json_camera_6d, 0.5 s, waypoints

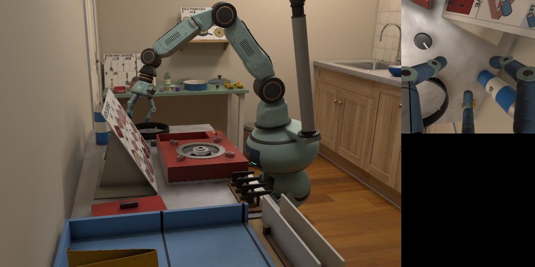R -272 -71 1643, -26 97 -1, -96 -26 -12, 75, tips 0 -46 147, 40 23 147, -39 23 147. Base. Camera 535, 0 -96 -29
{"arm": {"position": [-0.272, -0.071, 1.643], "rotation": [0.121, 0.019, -0.992, -0.958, -0.259, -0.122], "gripper": 0.075, "thumb": [0.000, -0.046, 0.147], "index": [0.040, 0.023, 0.147], "middle": [-0.039, 0.023, 0.147]}, "base": [0.000, 0.000, 0.000]}

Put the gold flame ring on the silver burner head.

{"arm": {"position": [-0.386, -0.099, 1.750], "rotation": [-0.312, -0.201, -0.928, -0.778, -0.506, 0.371], "gripper": 0.074, "thumb": [0.000, -0.045, 0.147], "index": [0.040, 0.023, 0.147], "middle": [-0.039, 0.022, 0.147]}, "base": [0.000, 0.000, 0.000]}
